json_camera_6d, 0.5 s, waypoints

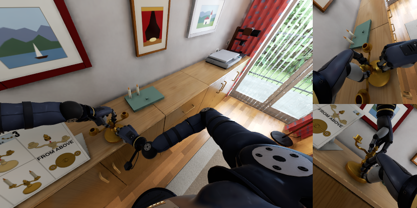R -206 179 594, -54 25 80, -59 -79 -15, 2, tips 15 39 124, 23 56 125, 7 56 125, -10 40 66, -21 39 60. L -246 102 560, -2 71 70, -39 64 -66, 19, tips 16 -29 124, 23 -63 125, 7 -64 125, -10 -43 56, -22 -42 51. Base. Camera 591, 2 -71 -71
{"right": {"position": [-0.206, 0.179, 0.594], "rotation": [-0.595, 0.558, -0.579, -0.592, -0.791, -0.154], "gripper": 0.002, "thumb": [0.015, 0.039, 0.124], "index": [0.023, 0.056, 0.125], "middle": [0.007, 0.056, 0.125], "ring": [-0.010, 0.040, 0.066], "little": [-0.021, 0.039, 0.060]}, "left": {"position": [-0.246, 0.102, 0.560], "rotation": [0.922, 0.285, -0.262, -0.386, 0.642, -0.663], "gripper": 0.019, "thumb": [0.016, -0.029, 0.124], "index": [0.023, -0.063, 0.125], "middle": [0.007, -0.064, 0.125], "ring": [-0.010, -0.043, 0.056], "little": [-0.022, -0.042, 0.051]}, "base": [0.000, 0.000, 0.000]}

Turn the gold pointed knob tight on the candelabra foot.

{"right": {"position": [-0.207, 0.185, 0.601], "rotation": [-0.596, 0.560, -0.576, -0.601, -0.787, -0.144], "gripper": 0.021, "thumb": [0.014, 0.019, 0.127], "index": [0.023, 0.055, 0.125], "middle": [0.007, 0.056, 0.125], "ring": [-0.010, 0.040, 0.066], "little": [-0.021, 0.039, 0.060]}, "left": {"position": [-0.251, 0.100, 0.564], "rotation": [0.666, 0.539, -0.515, -0.745, 0.462, -0.481], "gripper": 0.005, "thumb": [0.013, -0.032, 0.124], "index": [0.024, -0.063, 0.124], "middle": [0.006, -0.062, 0.124], "ring": [-0.010, -0.042, 0.059], "little": [-0.021, -0.041, 0.054]}, "base": [0.000, 0.000, 0.000]}
